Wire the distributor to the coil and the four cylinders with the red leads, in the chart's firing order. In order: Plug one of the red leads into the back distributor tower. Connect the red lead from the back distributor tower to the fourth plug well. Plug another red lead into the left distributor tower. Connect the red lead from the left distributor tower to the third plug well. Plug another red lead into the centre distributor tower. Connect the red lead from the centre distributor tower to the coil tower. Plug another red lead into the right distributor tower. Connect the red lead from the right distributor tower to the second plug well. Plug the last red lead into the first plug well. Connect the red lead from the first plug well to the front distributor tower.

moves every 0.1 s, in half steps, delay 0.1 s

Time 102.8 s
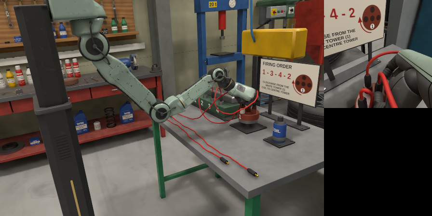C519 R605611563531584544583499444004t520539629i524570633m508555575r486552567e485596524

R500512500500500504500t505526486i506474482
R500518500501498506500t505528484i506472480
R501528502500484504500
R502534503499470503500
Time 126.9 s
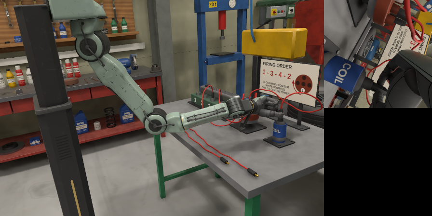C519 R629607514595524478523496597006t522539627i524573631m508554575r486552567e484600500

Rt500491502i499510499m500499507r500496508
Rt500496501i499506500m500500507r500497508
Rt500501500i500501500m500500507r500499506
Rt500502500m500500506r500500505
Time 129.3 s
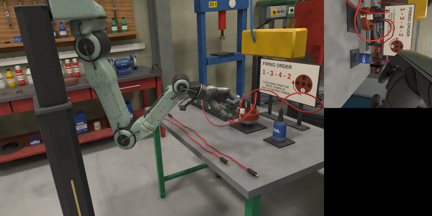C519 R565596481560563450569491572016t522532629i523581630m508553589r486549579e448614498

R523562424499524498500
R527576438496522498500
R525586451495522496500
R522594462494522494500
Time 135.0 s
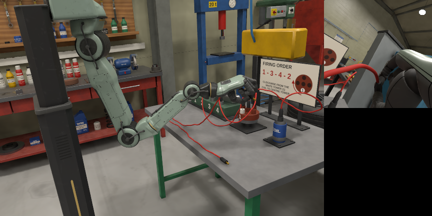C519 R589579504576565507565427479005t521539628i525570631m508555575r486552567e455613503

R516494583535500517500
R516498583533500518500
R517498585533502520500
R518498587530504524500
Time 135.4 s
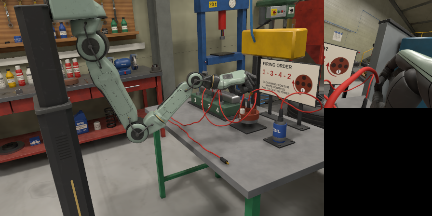C519 R593579526566570527574446459004t521539629i525570631m508555576r486552567e465609508

R518498587528504525500
R519498588526502529500
R520500590523504531500
R519512584521506532500
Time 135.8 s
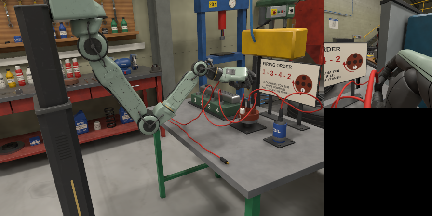C519 R596579543553575538580469450004t521539629i525570631m508555576r486552567e478602517

R518542566517506534500
R518572543514506531500
R520590518509504520500
R527590498503502510500
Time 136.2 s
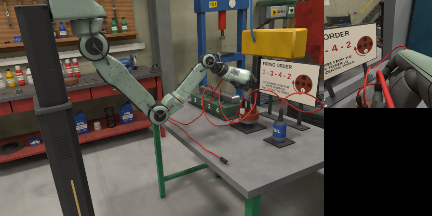C519 R600593557536581546582496443004t521539629i525570631m508555576r486552567e484598522

R542570485502500503500
R551548484t505527484i505474482
R540536489
R520530491
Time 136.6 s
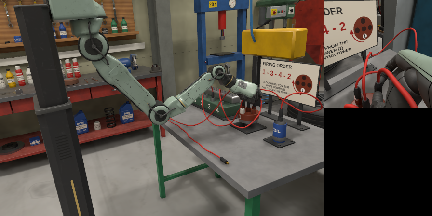C519 R608605555534581547582498443004t521539629i525570631m508555576r486552567e486596520

Ri505474482
R499502498t504524488i504477486m500500499r500500499
R500500500t504520491i504481489m500500498r500501498
Rt503516493i502484491
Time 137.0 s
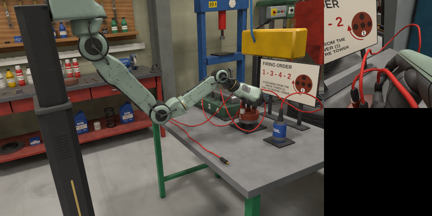C519 R610608554535581547582498443004t520539629i525570632m508555575r486552567e486597519

Rt503515494i503485492
Rt503515493m500500501r500499500
hold
hold
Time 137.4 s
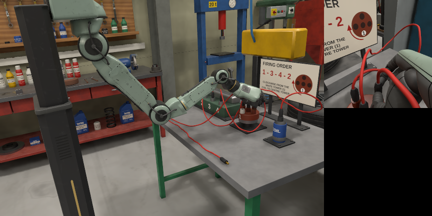C519 R610608554535581547582497443004t520539629i524570632m508555574r486552566e486597519

hold
hold
hold
hold
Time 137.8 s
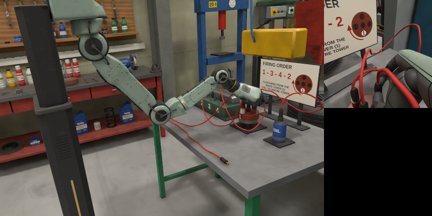C519 R610608554535581547582497443005t520539629i524570632m508555575r486552566e486597519

hold
hold
hold
hold
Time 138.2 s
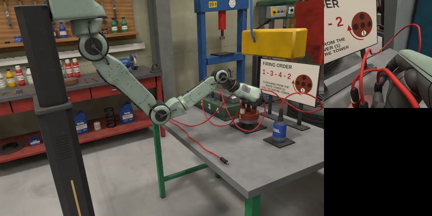C519 R610608554535581547582497443005t520539629i524570632m508555575r486552566e486597519

hold
R497506499
R496514498
R499514498
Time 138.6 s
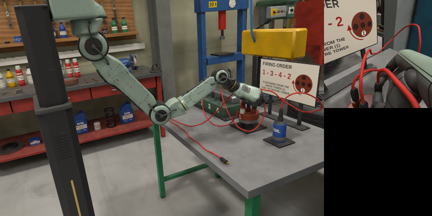C519 R610609554535581547582497443005t520539629i524570632m508555575r486552566e485597519

R500508500
R500508500
R500510500
R500508500t503516493i503484491m500499501r500500501
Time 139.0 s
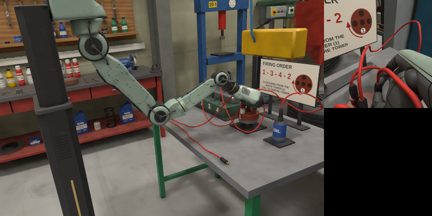C519 R610611554535581547582497443005t520539629i524570632m508555575r486552566e485598519

Rt504519491i504481489
R500506500t504521489i504479487
Rt504524487i505477485
R500506500498500501500t505527484i506474482
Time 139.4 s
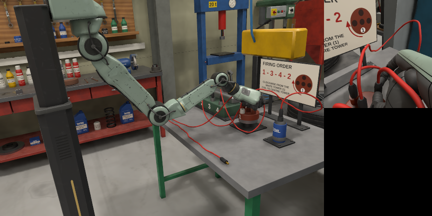C519 R610611554535581547582497443004t521539629i525569632m508554576r486552567e485598519

R501510502497500502500t505529484i505473481
R502518503495498503500
R504530502496486505500
R505534501498470504500
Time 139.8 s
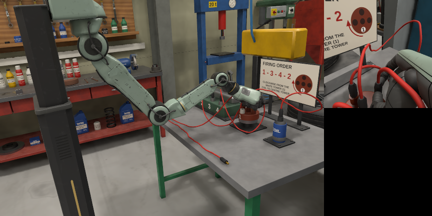C519 R610612554534582546583496445004t521539629i525570632m508554576r486552567e486597519

R503534501499464503500
R504534500499468503500
R503526501501492502500
R499526503498520501500
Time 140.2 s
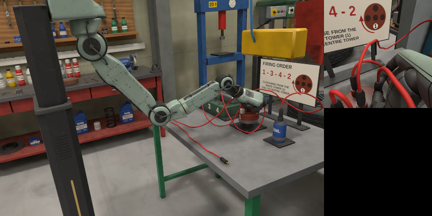C519 R610614554523583552593497464004t522539629i525569632m508554576r486552567e487597515

R499526503498534501500
R499526503499534503500
R501526502499508503500
R504524500499482503500
